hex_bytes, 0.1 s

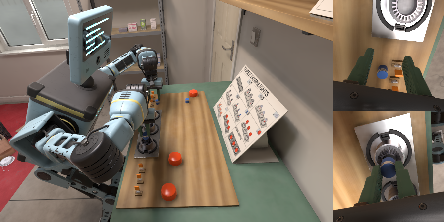R -140 538 606, 0 100 0, -100 0 2, 22. L -116 545 919, 0 100 0, -99 0 13, 46. Base. Camera 643, -5 57 82, 100 8 0

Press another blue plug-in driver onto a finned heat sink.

800800800800800800FFF6E38098487FC7FA83395C800800800
